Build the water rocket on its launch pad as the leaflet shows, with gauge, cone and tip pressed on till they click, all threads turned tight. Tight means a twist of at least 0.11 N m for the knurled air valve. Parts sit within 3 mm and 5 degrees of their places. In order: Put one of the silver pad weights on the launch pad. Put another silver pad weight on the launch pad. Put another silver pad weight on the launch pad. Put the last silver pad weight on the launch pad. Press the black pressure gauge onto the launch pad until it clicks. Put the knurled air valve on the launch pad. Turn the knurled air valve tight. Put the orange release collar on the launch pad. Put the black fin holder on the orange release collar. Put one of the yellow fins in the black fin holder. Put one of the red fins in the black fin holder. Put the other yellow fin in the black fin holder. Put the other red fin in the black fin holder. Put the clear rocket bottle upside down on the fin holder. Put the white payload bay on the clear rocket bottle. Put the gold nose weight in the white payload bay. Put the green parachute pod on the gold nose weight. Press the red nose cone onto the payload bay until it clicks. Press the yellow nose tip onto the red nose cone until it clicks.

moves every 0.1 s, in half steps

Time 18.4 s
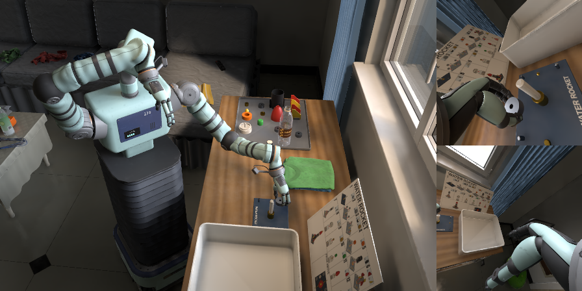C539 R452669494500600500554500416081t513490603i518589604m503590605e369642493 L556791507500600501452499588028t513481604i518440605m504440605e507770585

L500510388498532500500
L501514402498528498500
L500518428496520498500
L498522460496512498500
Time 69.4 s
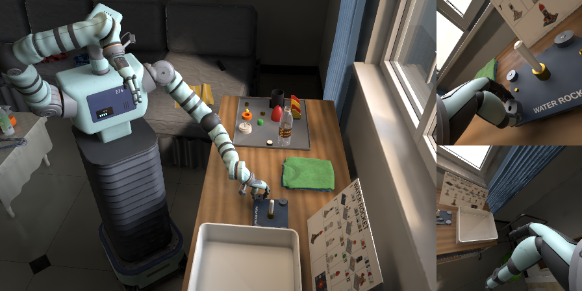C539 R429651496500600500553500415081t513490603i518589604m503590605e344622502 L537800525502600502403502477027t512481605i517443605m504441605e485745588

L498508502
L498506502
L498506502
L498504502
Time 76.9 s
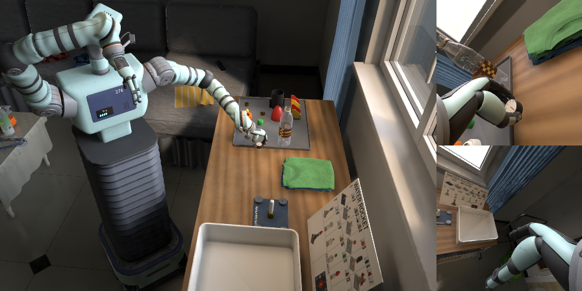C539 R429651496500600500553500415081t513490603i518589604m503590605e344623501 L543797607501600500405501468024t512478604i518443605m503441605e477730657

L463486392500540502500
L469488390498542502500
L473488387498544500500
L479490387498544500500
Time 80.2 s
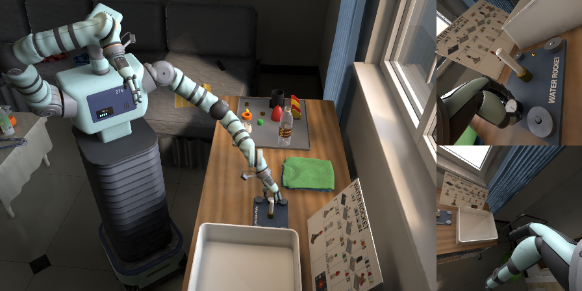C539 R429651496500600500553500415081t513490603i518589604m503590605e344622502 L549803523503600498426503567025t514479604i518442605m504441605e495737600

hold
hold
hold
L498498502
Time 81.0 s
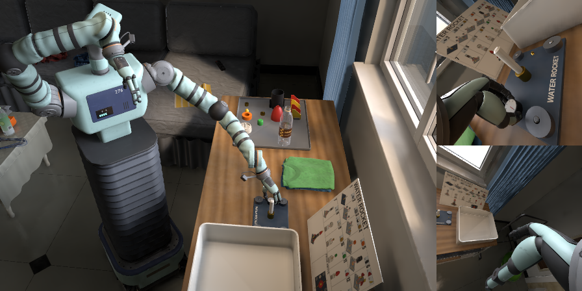C539 R428650497500600500553500415081t513490603i518589604m503590605e344622502 L549804523503600498426504567024t514479604i518443605m503442605e494738599

L498518502t501475491i499515495m501508497
L498518502t501475492
hold
L498510502m500508498
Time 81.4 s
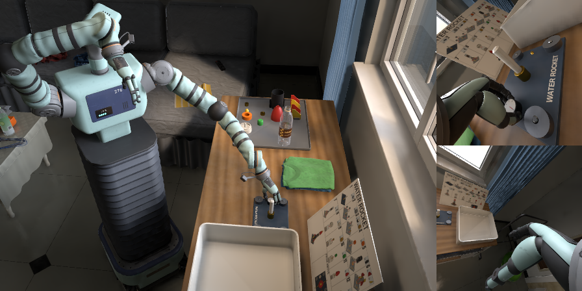C539 R428651496500600500553500415081t513490603i518589604m503590605e344622501 L549805523503600498426504567024t513479604i517443604m504442604e494738599

L498504502
L500500502
L500498502
L498498504
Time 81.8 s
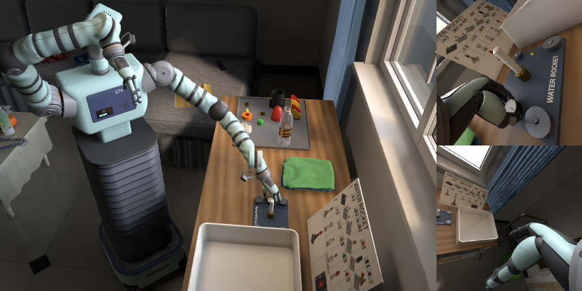C539 R429651496500600500553500415081t513490603i518589604m503590605e344622502 L549804523503600498426503567024t513479604i517443604m503442605e494738599

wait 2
L500498502t501481494i500511497m501506498
L500496502t500493498i500504499m500502499
Lt500501500i500499500m500499500
L498494502t500501500m500499500
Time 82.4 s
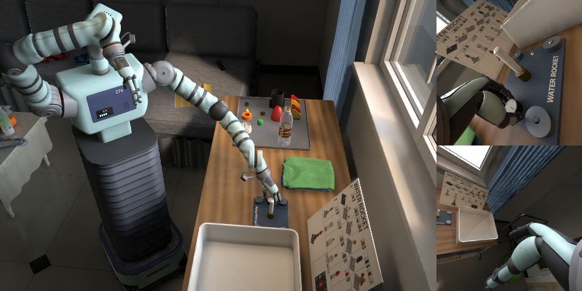C539 R429651496500600500553500415081t513490603i518589604m503590605e344622502 L549804523503600498426503567027t514480604i518442605m503441605e494738600

Lt500501500i499498500m500498500
L498490502t500502500i499498500m500498500
L498478502t499506500i500494500m500495500
L496464500t499507500i500494500
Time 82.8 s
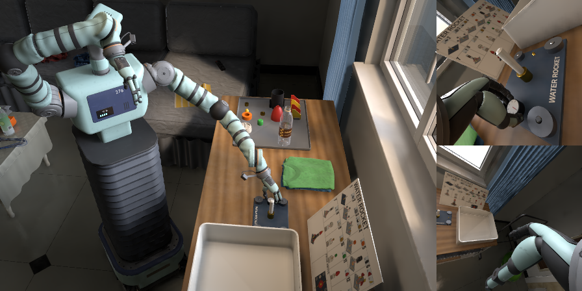C539 R429651496500600500553500415081t513490603i518589604m503590605e344622502 L549802523503600498426503567033t514483604i517438605m503438605e495737601

L496456500t499505500i501496500
L498456500t499501500
L498472500m500499500
L498488500
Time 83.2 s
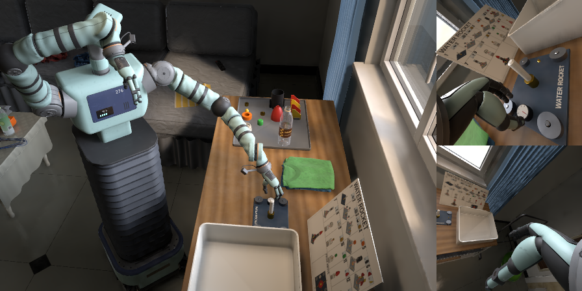C539 R429651496500600500553500415081t513490603i518589604m503590605e344622502 L549794523503600498426503567040t513487604i518434605m503435605e497735604

hold
L496496500
hold
Lt500503500i499497501m500504499
Lt500510501i498489502m501517490
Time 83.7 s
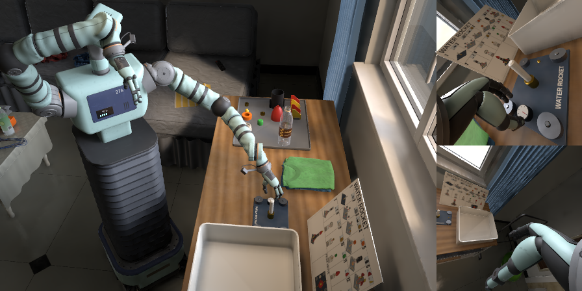C539 R429651496500600500553500415081t513490603i518589604m503590605e344622502 L549794523503600498426503567041t512488604i517432605m503437604e497735604

Lt500518500i496483500m501527473
Lt500520499i496483498m502523465
Lt500515498i497487497m501512472
Lm501503483
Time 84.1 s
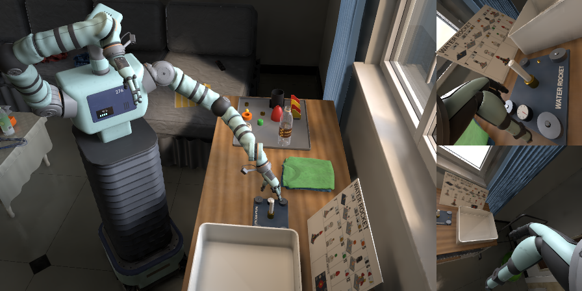C539 R429651496500600500553500415081t513490603i518589604m503590605e344622502 L549794523503600498426503567059t512509604i513412604m505463568e497735604

hold
Lm500500496
hold
Le490514493
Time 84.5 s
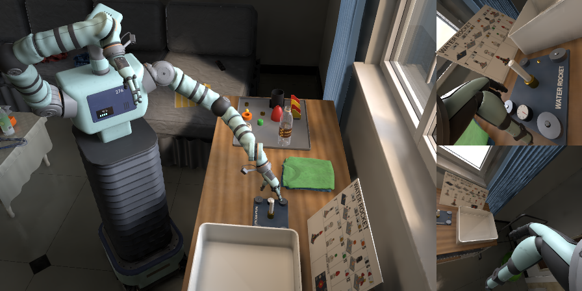C539 R429651496500600500553500415081t513490603i518589604m503590605e344622502 L549794523503600498426503567061t512511603i513411604m505463563e497735604

Le473534488
Le465546482
L496496500e460546476
Le460542472
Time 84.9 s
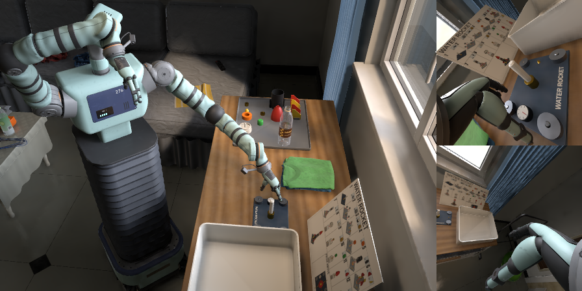C539 R429651496500600500553500415081t513490603i518589604m503590605e344622502 L549794523502600498426503567061t512511603i513411604m505463562e490743601

L498496500e458538467
Le460532464
hold
Le491506489
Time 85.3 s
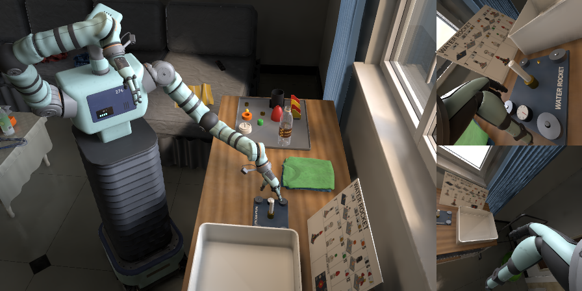C539 R429651496500600500553500415081t513490603i518589604m503590605e344622502 L549794523502600498426503567061t512511603i513411604m505463562e482749595

L498496502
hold
hold
L497476508500498500500t500496501i500509502
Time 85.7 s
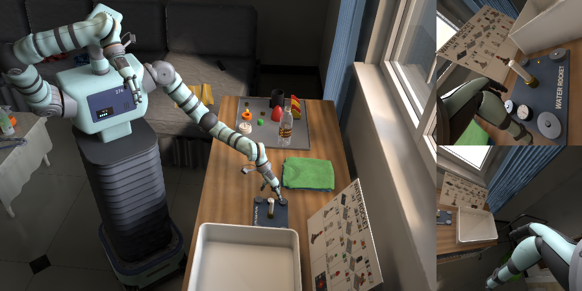C539 R429651496500600500553500415081t513490603i518589604m503590605e344622502 L549794523503600498426503567061t512511603i513411604m505463562e482750595

L497454522500496500500t500491502i500515502
L499442552500492500500t500488501i500516501
L501442580500488500500t500487500i500512500
L502450594500486500500t500490500i500511500
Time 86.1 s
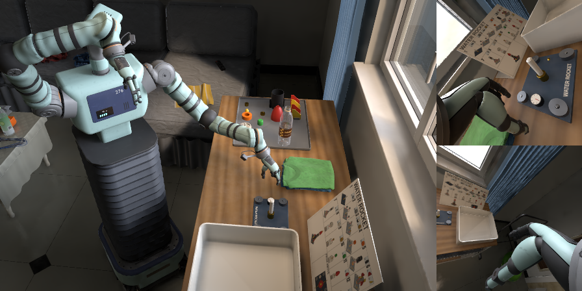C539 R429651496500600500553500415081t513490603i518589604m503590605e344622502 L549782536503600498421504562038t513497605i513429605m505463562e481752604

L502460600500484502500t500490500i500505500
L502470604502484502500t500495500i500505500
L503476606502484502500i500502500
L503480608500484502500t500498500
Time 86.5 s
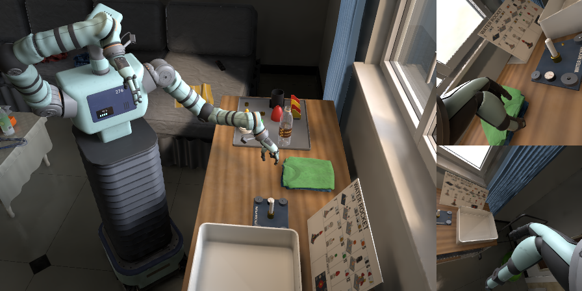C539 R429651496500600500553500415081t513490603i518589604m503590605e344622502 L550776559502600498414503552028t513490605i513435605m505463562e478753619

L501484606500484502500t500497500
L501486608502484500500t500500499i500501500
L503488608502484500500t500495499i500506499m500500499
L502492602502484502500t500498500i499500500m501500500
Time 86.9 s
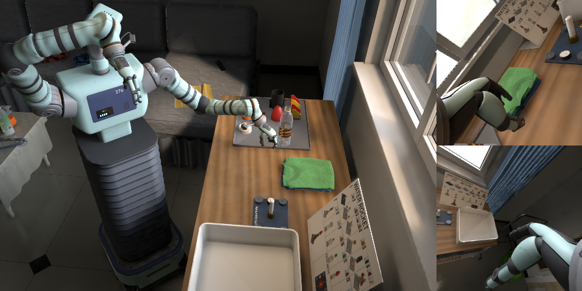C539 R429651497500600500553500415081t513490603i518589604m503590605e344622502 L551774583502600499409502541024t513487604i513438605m505463562e473752634

L500494592500484502500t500495500i500503500m500500499
L501496574500488500500t500500501i500497500m500500501e478498531
L499498556502492500500
L498498530t500501500
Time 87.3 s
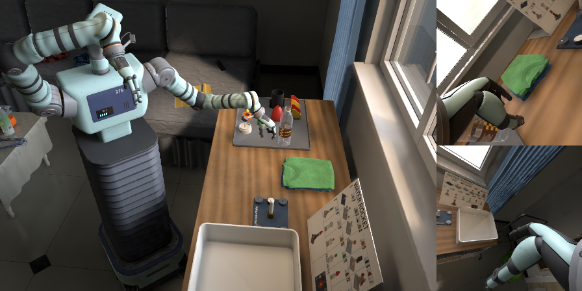C539 R429651496500600500553500415081t513490603i518589604m503590605e344622501 L552774598501600499406502534024t513486605i513436605m505464563e468751642

L498496508
L498496502
hold
B499500500
B492506500
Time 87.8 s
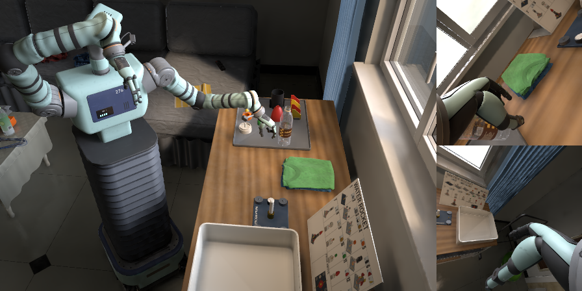C539 R429651496500600500553500415081t513490603i518589604m503590605e344622502 L552774599501600500406501534024t513486604i513435605m505464563e468751643

B480515500
B470523500
B467525500
B471522500
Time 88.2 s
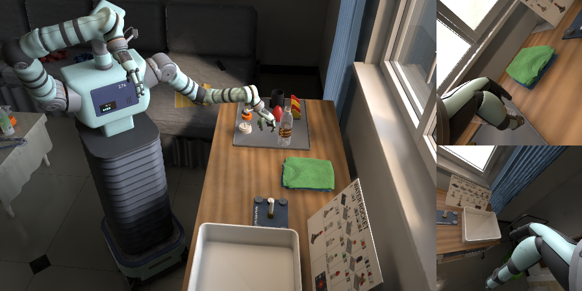C539 R430650511500600500553500415081t513490603i518589604m503590605e345622516 L553774613502600500406502533024t513486604i513435605m505464563e469751657

B481514500
hold
hold
hold
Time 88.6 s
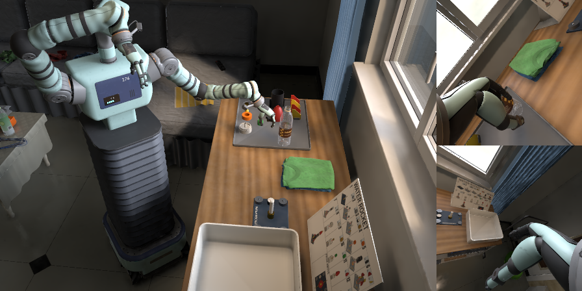C539 R430651517500600500553500415081t513490603i518589604m503590605e345623521 L553774619502600500406502534024t513486604i513435605m505464563e470751663

hold
L501500514498498500500
hold
hold
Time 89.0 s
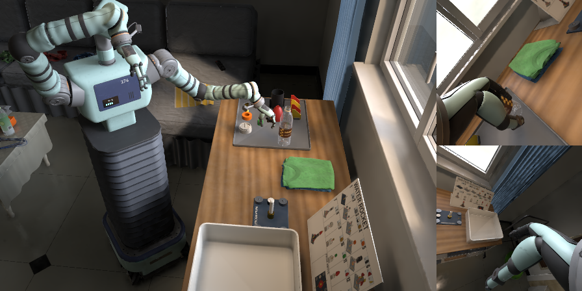C539 R431650517500600500553500415081t513490603i518589604m503590605e346622522 L553774619502600499406502533024t513486604i513435605m505464563e470751663

hold
hold
hold
L500498526500496500500
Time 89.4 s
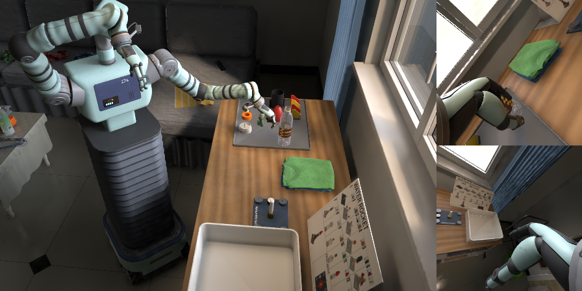C539 R430651516500600500553500415081t513490603i518589604m503590605e346623522 L553774618502600500406502533024t513486604i513435605m505464563e470751662

L502498558500492500500
L501500588500488500500
L501502608500484500500
L501506612500482500500
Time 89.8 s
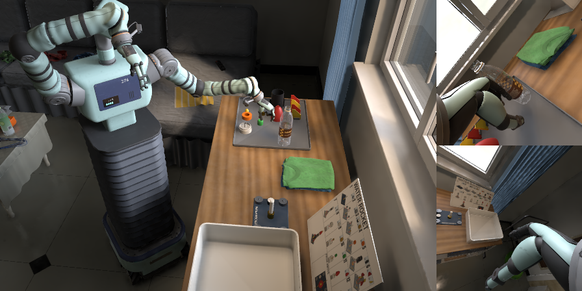C539 R431651517500600500553500415081t513490603i518589604m503590605e346622522 L554775633501600500403501526024t513486604i513435605m505464563e465749670

L501508614502482500500
L501512614502482500500
L503516614500482500500e483490521
L503522614500482500500e489492515
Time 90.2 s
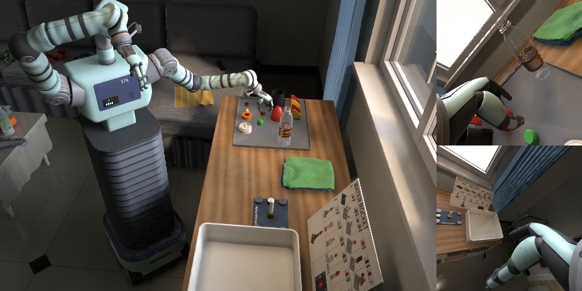C539 R431651516500600500553500415081t513490603i518589604m503590605e346622522 L555778662501600499401501511024t513486604i513435605m505464563e460746677

L503528612502484500500e495490514
L503536608502484500500e501492510
L502546600502484500500
L501556580502486500500
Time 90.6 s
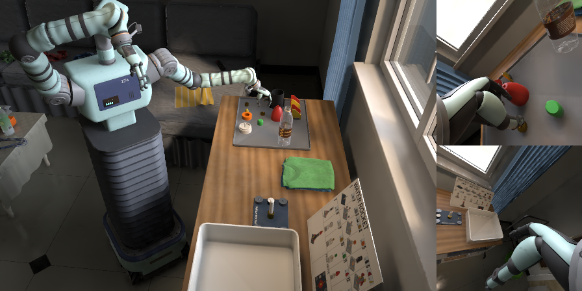C539 R431651517500600500553500415081t513490603i518589604m503590605e346623522 L556787686500600499400500499024t513486604i513435605m505463563e460744679

L499558556502490500500
L500550530
L499536510
L498516500
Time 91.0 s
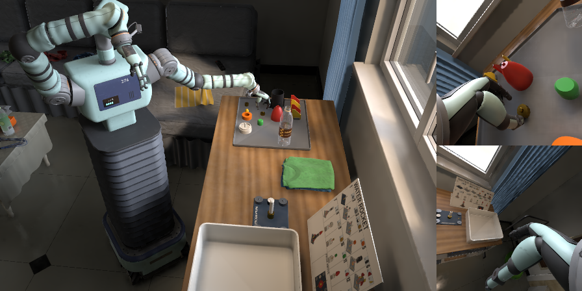C539 R431651517500600500553500415081t513490603i518589604m503590605e346623522 L557799694500600500400500494024t513486604i513435605m505463563e463744677

L498502498
hold
hold
L498506500
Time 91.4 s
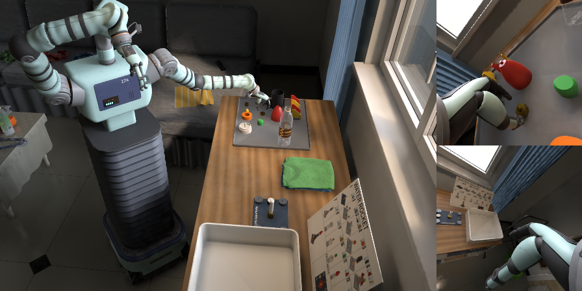C539 R431651517500600500553500415081t513490603i518589604m503590605e346623522 L557800694500600500400500494024t513486604i513435605m505463563e463744677

L500518500
L500522500
L498520498
L498514498
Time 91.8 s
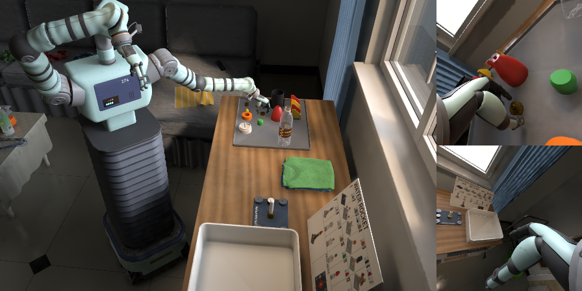C539 R431651517500600500553500415081t513490603i518589604m503590605e346623522 L557805694500600500400500494024t513486604i513435605m505463563e465745675

L498508500
hold
hold
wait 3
L498496502
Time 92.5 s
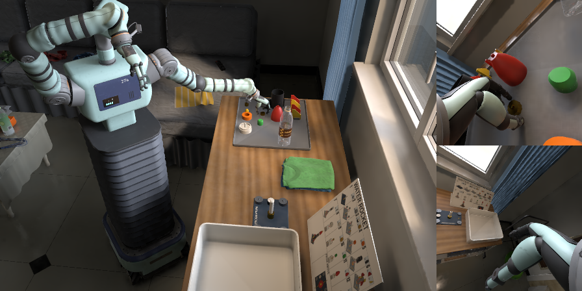C539 R431651517500600500553500415081t513490603i518589604m503590605e346623522 L557806694500600500400500494024t513486604i513435605m505463563e465745675

hold
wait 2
Lt500494500i500505500
Lt500489500i500510500
Lt500496500i500503500m500500499
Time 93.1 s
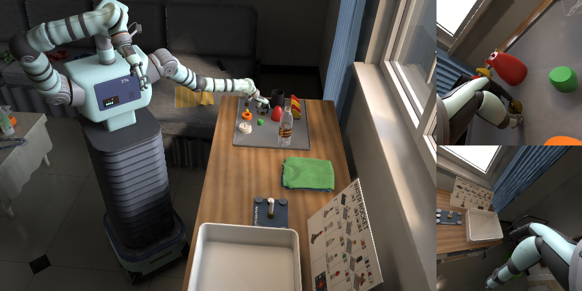C539 R431651517500600500553500415081t513490603i518589604m503590605e346623522 L557806694500600500400500494017t513481604i513440605m505464563e466745675

Lt501493499i501506499m500500498
Lt500501500i500501500m500500499
Lt500496499i500505499
Lt500492498i500508498m500500498
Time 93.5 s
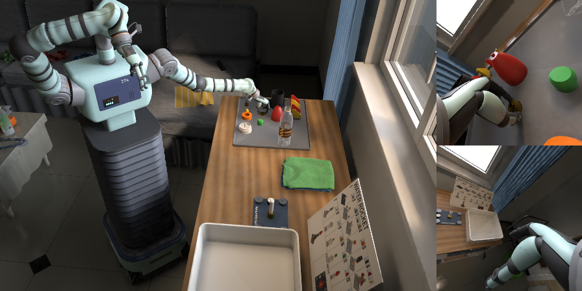C539 R431651517500600500553500415081t513490603i518589604m503590605e346623522 L557806694500600500400500494014t513479604i513442605m505463561e466745675

Lt501489498i501510498m500500497
Lt501490498
Lm500500497
Li502510498
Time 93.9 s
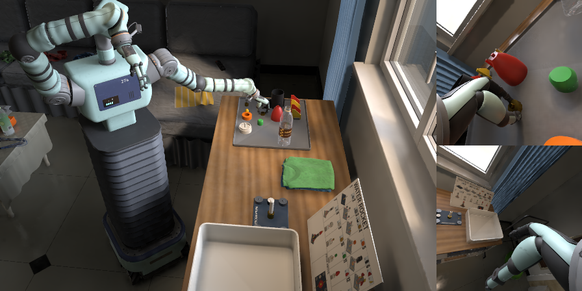C539 R431651517500600500553500415081t513490603i518589604m503590605e346623522 L557806694500600500400500494012t513477604i513443605m505463558e466745675

Lm500500497
hold
L492486498
L482464497500498500500m500500498
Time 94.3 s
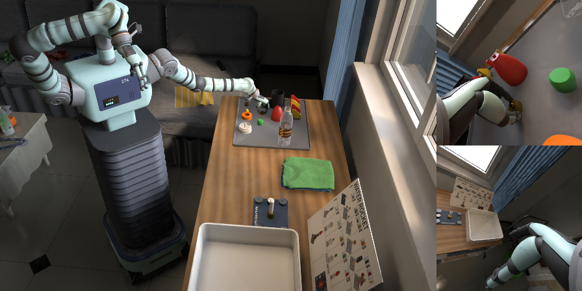C539 R431651517500600500553500415081t513490603i518589604m503590605e346623522 L556804694500600500400500494012t513478604i514444605m505463555e465745675

L459444490500496500500
L434432476500494500500e417516523
L423430457498490500500m500499499e412522509
L426434436498484500500
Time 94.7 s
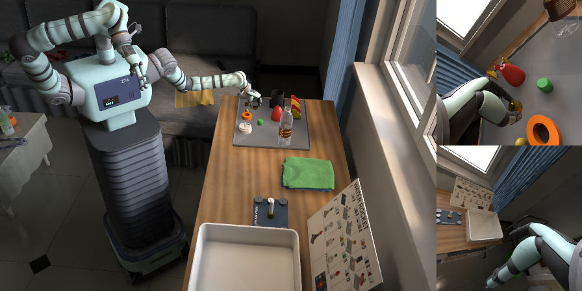C539 R430650517500600500553500415081t513490603i518589604m503590605e346623522 L542790687501600501401501487012t513478604i514444605m505463554e448748679

L437442418500480500500
L448454405500476502500
L457462396498474502500
L467468390498472502500
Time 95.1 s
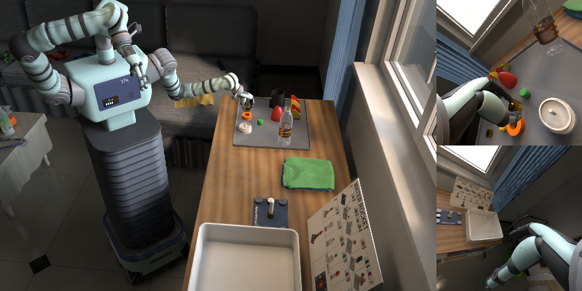C539 R431651517500600500553500415081t513490603i518589604m503590605e346622522 L532781666501600501405501469012t513478604i514444605m505462553e438756672

L475474389500472502500e514548411
L481480395500474502500e523538418
L488486407498478502500e524522438
L493492426500482500500e526512460
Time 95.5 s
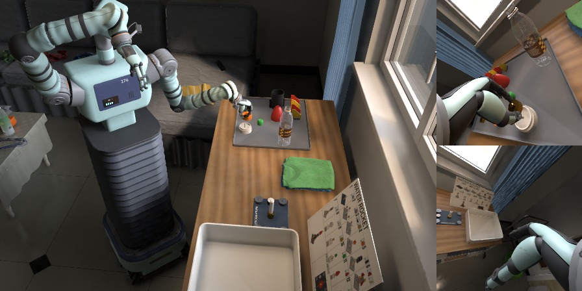C539 R431651516500600500553500415081t513490603i518589604m503590605e346622522 L528778644500600500412500452012t513478604i514444605m505462553e442763656

L497494452500488500500e521506479
L497494480e511502491
Le504500498
hold
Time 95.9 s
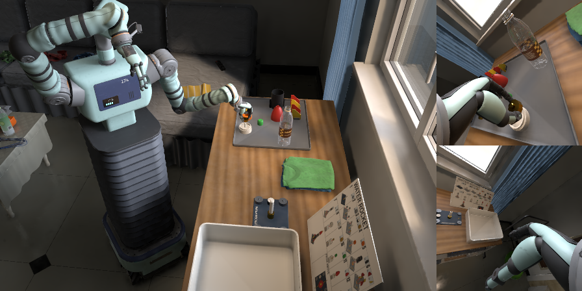C539 R431651517500600500553500415081t513490603i518589604m503590605e346622522 L528778640500600500414500449012t513478604i514444605m505462553e445764653

hold
hold
hold
Lt502490497i500509497m500500499 B504497500
B511492500
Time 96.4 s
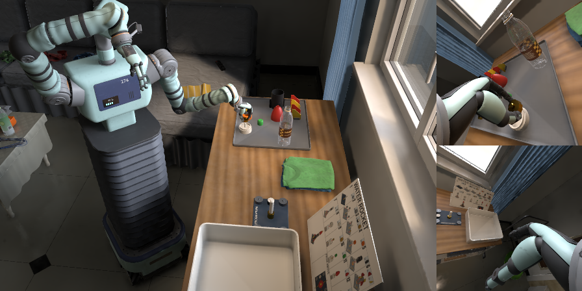C539 R431650516500600500553500415081t513490603i518589604m503590605e346623521 L528778639500600500414500449012t513477604i513444605m505462553e445764652

B518486500
B526480500
B533474500
B539470500
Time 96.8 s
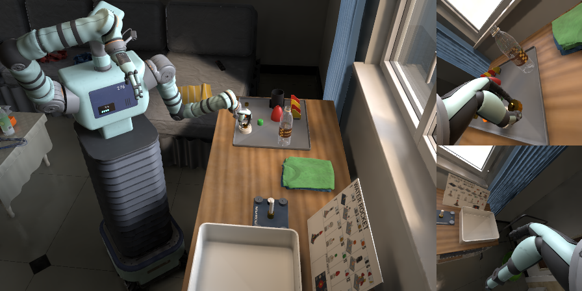C539 R429650500500600500553500415081t513490603i518589604m503590605e344623507 L526778623500600500414500449012t514477604i512443605m505462552e443764638

B543467500
L500498500500498500500 B548463500
B551460500
B552459500
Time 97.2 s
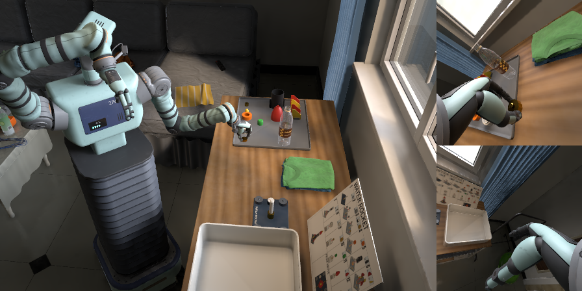C539 R426651473500600500553500415081t513490603i518589604m503590605e342623481 L524778596500600500414500448012t514477604i512443605m505462552e441764612

B553459500
B553459500
Lt500491498i502510498 B551461500
B548463500
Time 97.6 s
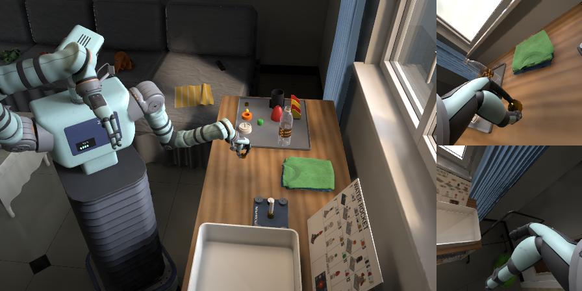C539 R424651446500600500553500415081t513490603i518589604m503590605e339623452 L521778570500600500414500448012t514477604i513443605m505462552e438764583

B544466500
B539470500
B533474499
B527479499
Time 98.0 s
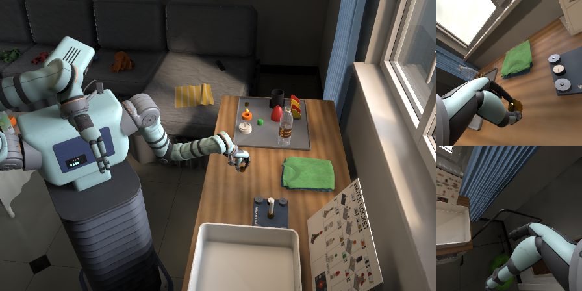C539 R421651424500600500553500415081t513490603i518589604m503590605e337622430 L519778547500600500414500448012t513478604i513444605m505462552e435764561

B520485500
B512491500
hold
hold
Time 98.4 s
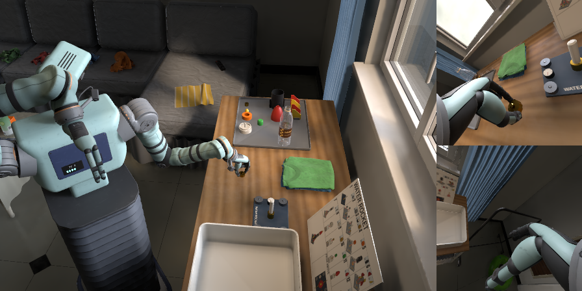C539 R420651416500600501553500415081t513490603i518589604m503590605e336622422 L518777540500600501414500448012t513478604i513444605m505462552e435764553

hold
hold
hold
hold
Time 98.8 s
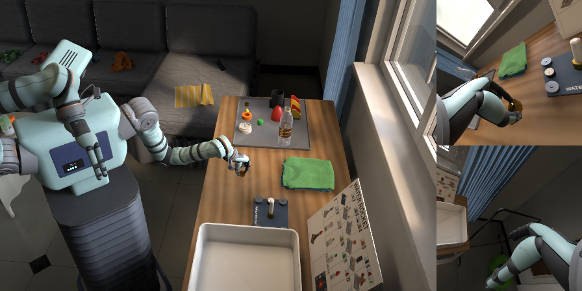C539 R421651417500600500553500415081t513490603i518589604m503590605e336623422 L518778541500600500414500448012t513478604i513444605m505462552e435764553

hold
hold
hold
hold
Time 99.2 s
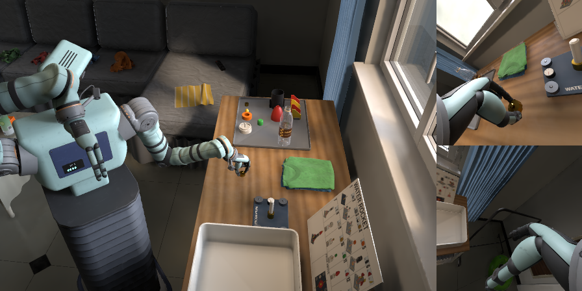C539 R421651417500600500553500415081t513490603i518589604m503590605e336623423 L518778541500600500414500448012t513478604i513444605m505462552e435764553

L498496474500494500500e509504479
L498496444500486500500e522508463
L501500416500480500500e527514428
L505504395500474500500e531514392
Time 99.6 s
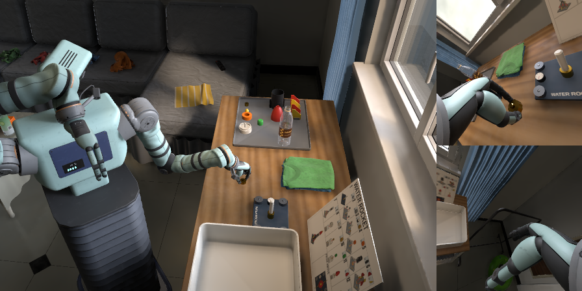C539 R421651417500600500553500415081t513490603i518589604m503590605e336623422 L519779527500600500421500438012t513478604i513444605m505462552e439766544

L513508387500472500500e533506382
L521514386500472500500e535494388
L529522392500472500500e540484397
L540528399500474498500e546474411
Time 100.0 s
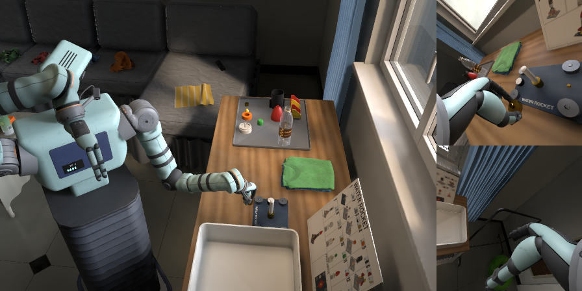C539 R421651417500600500553500415081t513490603i518589604m503590605e336622423 L525784502499600500437500422012t513478604i513444605m505462552e447765519

L552538410500478498500e556468430
L563544426500482498500
L565546450498488498500
L562544470498494498500
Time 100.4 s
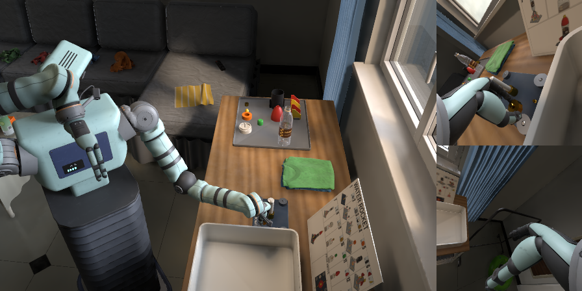C539 R421651417500600500553500415081t513490603i518589604m503590605e336622423 L539794487499600501447500415012t513478604i513444605m505462552e460757506

L543536489498496498500
L524524500
L510510503
hold
